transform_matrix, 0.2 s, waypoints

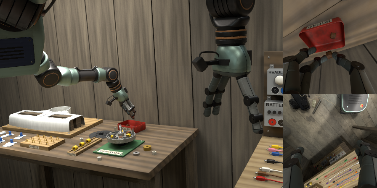R 448 -430 1121, 0 0 -100, 0 100 0, 126, tips 0 -75 146, 12 74 147, -12 74 147. L 586 564 886, 43 13 -89, -16 99 6, 24, tips 0 14 146, 12 -41 146, -12 -13 148. Base. Camera 28 -981 1323, 37 91 -21, 92 -39 -7
right matrix: -1.000 0.000 -0.001 0.448 0.000 1.000 0.001 -0.430 0.001 0.001 -1.000 1.121; gripper: 0.126; thumb: 0.000 -0.075 0.146; index: 0.012 0.074 0.147; middle: -0.012 0.074 0.147
left matrix: -0.889 -0.158 0.429 0.586 -0.115 0.985 0.126 0.564 -0.443 0.063 -0.894 0.886; gripper: 0.024; thumb: 0.000 0.014 0.146; index: 0.012 -0.041 0.146; middle: -0.012 -0.013 0.148
base: 0.000 0.000 0.000

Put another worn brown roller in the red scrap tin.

right matrix: -1.000 0.000 -0.001 0.447 0.000 1.000 0.001 -0.431 0.001 0.001 -1.000 1.121
left matrix: -0.865 -0.220 0.451 0.592 -0.178 0.975 0.134 0.570 -0.469 0.036 -0.883 0.870; gripper: 0.009; thumb: 0.000 0.012 0.146; middle: -0.012 -0.009 0.147
